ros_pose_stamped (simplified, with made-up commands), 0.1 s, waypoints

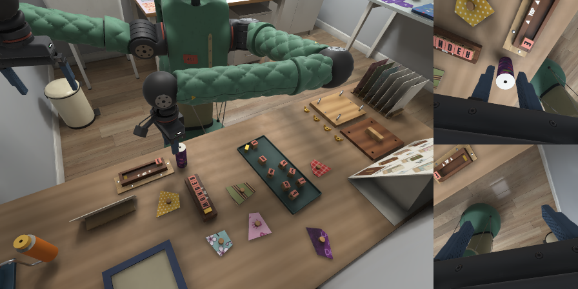R 537 -471 304, 0 0 -100, 0 -100 0, 110. L 653 -181 139, 0 0 -100, -90 -43 0, 36. Base. Camera 1091 -162 673, -61 18 -78, 22 97 5
right_pose: {position: {x: 0.5369, y: -0.4708, z: 0.3042}, orientation: {x: -1.000, y: 0.000, z: 0.000, w: 0.001}}
right_gripper: {position: 0.1100}
left_pose: {position: {x: 0.6534, y: -0.1809, z: 0.1391}, orientation: {x: -0.846, y: 0.533, z: -0.001, w: 0.000}}
left_gripper: {position: 0.0362}
base: {forward: 0.0000, left: 0.0000, turn_left: 0.000}

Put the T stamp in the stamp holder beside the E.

right_pose: {position: {x: 0.5372, y: -0.4703, z: 0.3044}, orientation: {x: -1.000, y: 0.000, z: 0.000, w: 0.000}}
left_pose: {position: {x: 0.6717, y: -0.1276, z: 0.1427}, orientation: {x: -0.886, y: 0.463, z: -0.001, w: 0.000}}
left_gripper: {position: 0.0367}
base: {forward: 0.0001, left: 0.0002, turn_left: -0.001}
